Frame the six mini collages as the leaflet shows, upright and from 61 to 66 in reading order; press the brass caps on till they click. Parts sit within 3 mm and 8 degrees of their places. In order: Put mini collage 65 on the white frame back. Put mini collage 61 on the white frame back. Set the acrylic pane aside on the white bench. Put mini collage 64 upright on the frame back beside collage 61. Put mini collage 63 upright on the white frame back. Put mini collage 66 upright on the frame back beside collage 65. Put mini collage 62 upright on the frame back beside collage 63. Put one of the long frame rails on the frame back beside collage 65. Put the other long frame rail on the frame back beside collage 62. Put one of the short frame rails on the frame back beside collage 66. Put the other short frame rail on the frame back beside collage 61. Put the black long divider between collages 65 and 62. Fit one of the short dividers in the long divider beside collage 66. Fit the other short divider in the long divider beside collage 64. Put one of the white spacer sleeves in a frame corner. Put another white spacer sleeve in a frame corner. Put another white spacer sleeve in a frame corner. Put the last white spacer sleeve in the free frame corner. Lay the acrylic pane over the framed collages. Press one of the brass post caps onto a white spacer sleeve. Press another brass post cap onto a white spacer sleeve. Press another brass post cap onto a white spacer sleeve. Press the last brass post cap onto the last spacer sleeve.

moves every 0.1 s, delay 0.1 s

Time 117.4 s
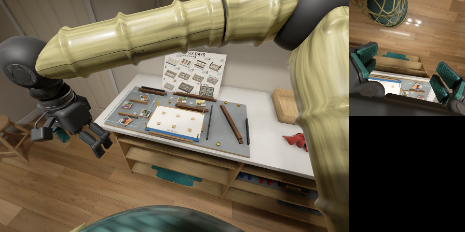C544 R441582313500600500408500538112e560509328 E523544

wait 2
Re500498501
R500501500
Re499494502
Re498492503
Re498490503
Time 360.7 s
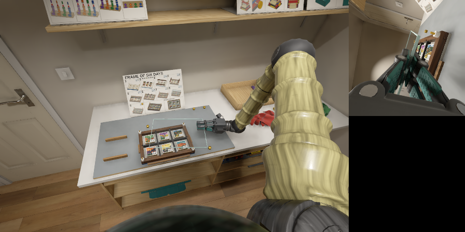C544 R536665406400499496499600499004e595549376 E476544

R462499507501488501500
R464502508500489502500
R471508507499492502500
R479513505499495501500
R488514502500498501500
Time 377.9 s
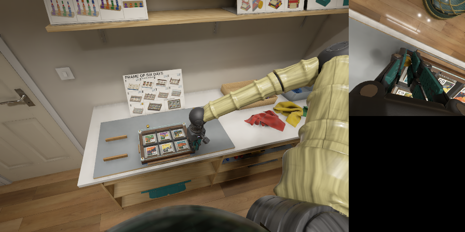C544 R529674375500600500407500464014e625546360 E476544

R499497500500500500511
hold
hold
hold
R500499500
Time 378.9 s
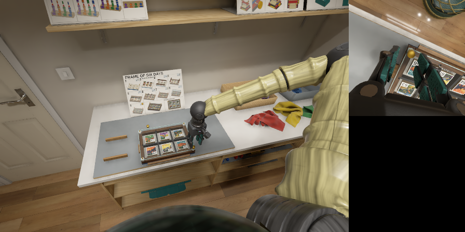C544 R532666385499600500406500467042e629544357 E476544

R516495555500505499500
R517497558500506500500
R517499557500507500500
R517499557501507500500
R517500557501507500500
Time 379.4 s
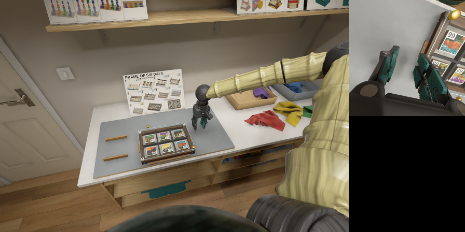C544 R540665413499600499403499477042e627544359 E476544

R517500557501508499500
R517500557501508499500
R517500557501507500500
R517499557501507500500
R517500557501507499500
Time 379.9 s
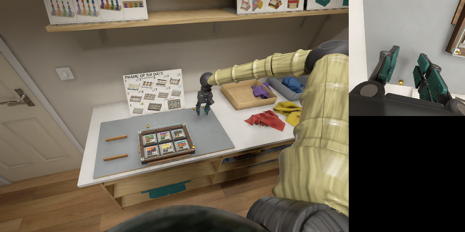C544 R551665446500600499400500492042e618547365 E476544

R516502557501507499500
R516508556501506500500
R515514553501505500500
R513523542501504499500
R508528528502503499500
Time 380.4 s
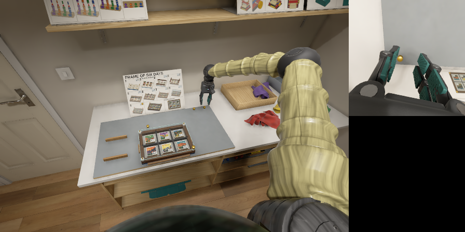C544 R558671471500600498400500501042e603557375 E476544

R504525514
R501517504
R499509500
hold
R499500499500500500500
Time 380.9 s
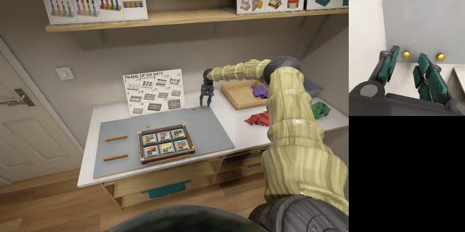C544 R559679476500600500400500502042e599564377 E476544

hold
R500501498500501500486
R500507497
R501514496
R501516497
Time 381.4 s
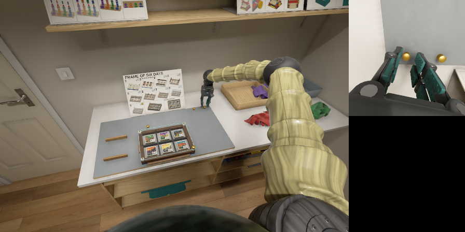C544 R560682475500600500400500503028e599565378 E476544

R500513499
R499507500
hold
hold
R500499499500500500472
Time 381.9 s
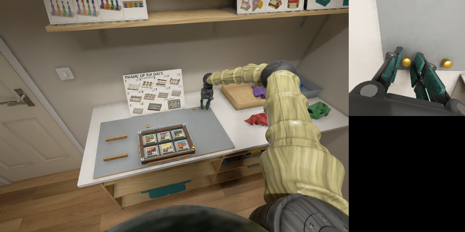C544 R560686475500600500400500503028e598567378 E476544

hold
hold
hold
hold
hold
R499489499
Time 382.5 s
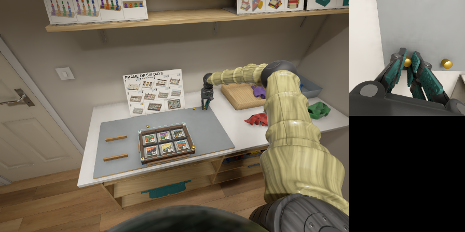C544 R560686474500600500400500503014e598567378 E476544

R499478499
R495464494
R490458487
R482460477
R473469467
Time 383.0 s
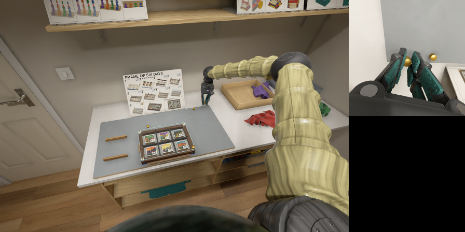C544 R556669470500600501400500503014e604556374 E476544

R468481461
R465489459e505480494
R464496457e501482496
R464498456
R464500456
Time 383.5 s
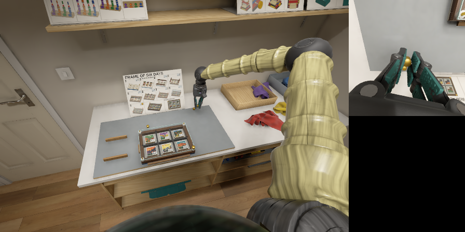C544 R538664448500600501400500503014e608545371 E476544

R464500457
R465502457
R467505459
R471507466
R477509473
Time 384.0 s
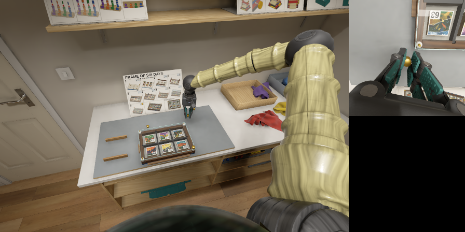C544 R520666427500600500400500503014e604541372 E476544

R487511484
R495511493
R498507498
hold
hold
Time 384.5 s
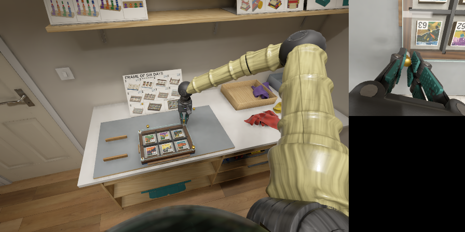C544 R517670422500600500400500503014e601542373 E476544

hold
R500503499
R500507500
R500508500500499500500
R499505500
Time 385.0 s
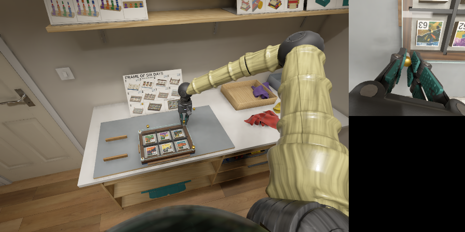C544 R517673422500600500400500503014e600543374 E476544

R499504500
R499505500
R499508500
R499508500
R499506500
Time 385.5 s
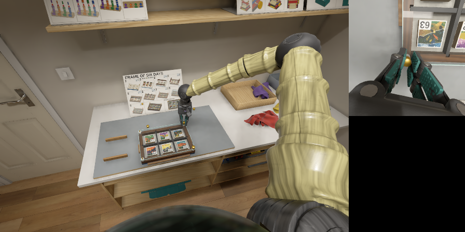C544 R517675423500600500400500502014e600544374 E476544

R499507500
hold
R499506500
R499502500
R499499500
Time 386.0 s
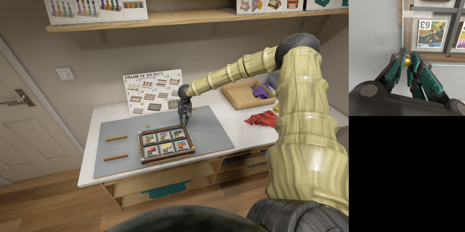C544 R517675423500600500400500502014e599544375 E476544

R499498500
hold
hold
R498498500500500501510
hold
hold
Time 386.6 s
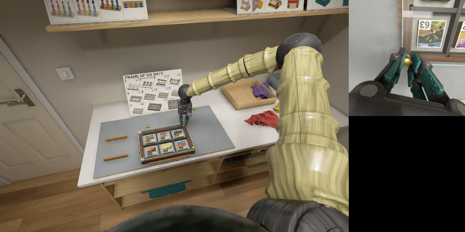C544 R517674423499600500400499502024e600544374 E476544

hold
R500495500
R500487500
R504482508
R511482523
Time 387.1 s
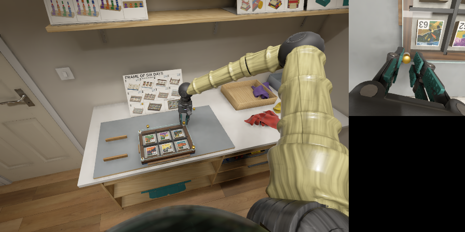C544 R517670424499600500400499502024e602542373 E476544

R517487539500500499518
R522493548
R524498553
R525499555
R525504553
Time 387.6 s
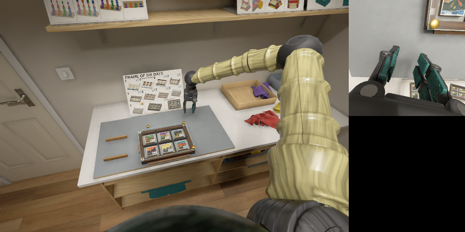C544 R529666449500600499400500502042e601547374 E476544

R523509553
R520518545
R514525533
R509526520
R503520509
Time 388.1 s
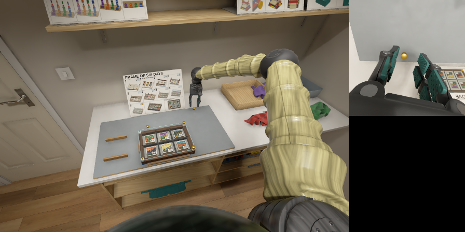C544 R539676470500600499400500502042e592560379 E476544

R500513501
hold
hold
hold
hold
R500508500500500500486
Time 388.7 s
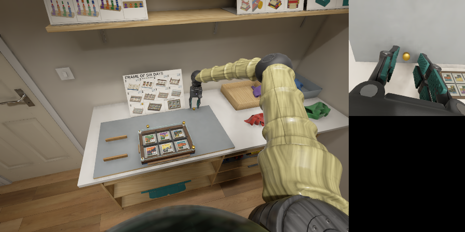C544 R539679470500600500400500502042e591562380 E476544

R501516500
R500518499
R499513500501501500500
R499506499
hold
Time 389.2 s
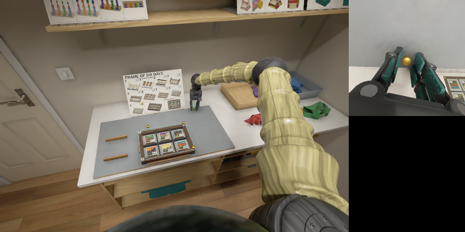C544 R539687470500600500400500503028e590566381 E476544

hold
hold
R500500500500500500472
hold
hold
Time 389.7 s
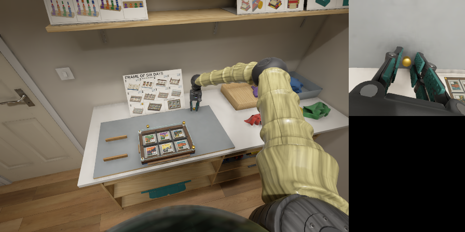C544 R539687471500600500400500503016e590566381 E476544

hold
hold
hold
R499489499
R498476498e505483497
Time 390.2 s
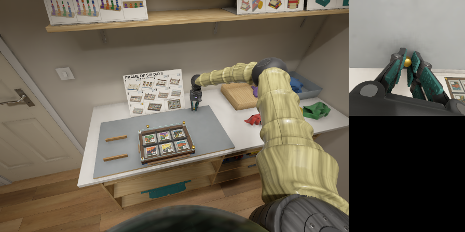C544 R539684470500600500400500503014e590565380 E476544

R492462494e506474496
R484455488
R471459479
R461471472
R455484468
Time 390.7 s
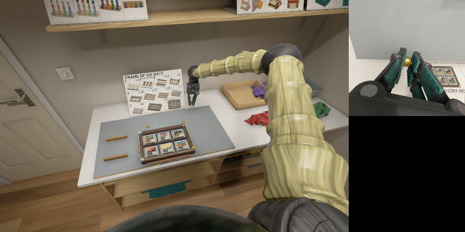C544 R525665461500600501400500503014e592551378 E476544

R452492467
R451497465
R451498465e478487504
R452499465e476487504
R451499465
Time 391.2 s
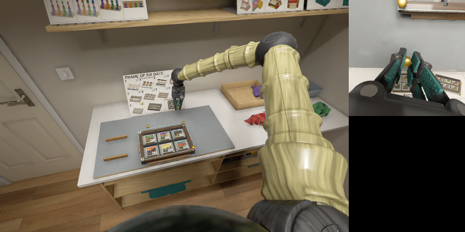C544 R502664445500600501400500503014e582543380 E476544

R451500466
R452500466
R452500466
R452499466
R451500465e464493503
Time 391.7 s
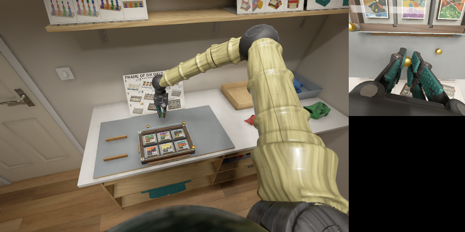C544 R476664426500600500400500503014e566540382 E476544

R452500466e462493502
R452502466e461495501
R454504467
R460507471
R468509477
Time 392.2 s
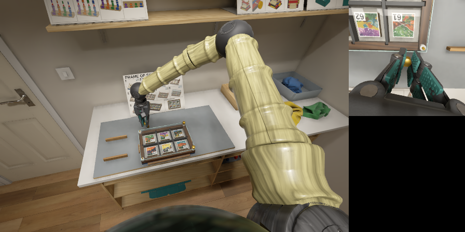C544 R452666409500600500400500503014e546538383 E476544

R481511487
R492511494
R498508498
hold
hold
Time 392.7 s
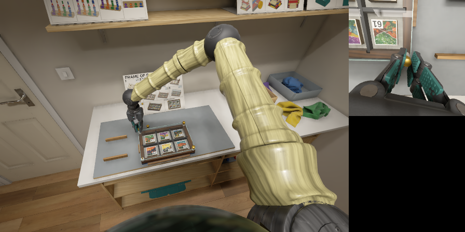C544 R447671405500600500400500503014e541540383 E476544

hold
R501501500500499500500
R501504501
R500505501
R500505500
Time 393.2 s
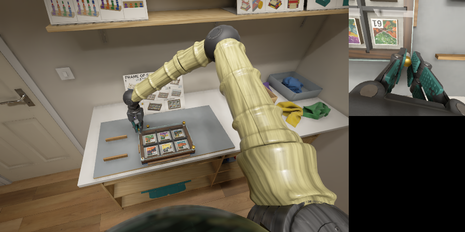C544 R447672406500600500400500502014e541541383 E476544

R500505500
R500505500
R500506500
R500506499
R499505499
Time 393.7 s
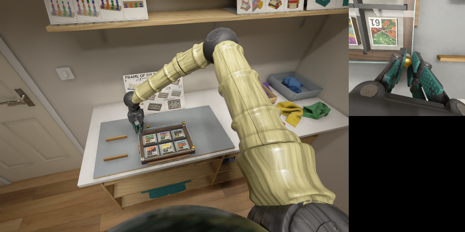C544 R447675406500600500400500502014e540543384 E476544

R500506500
hold
R500505500
R500501500
R500497500
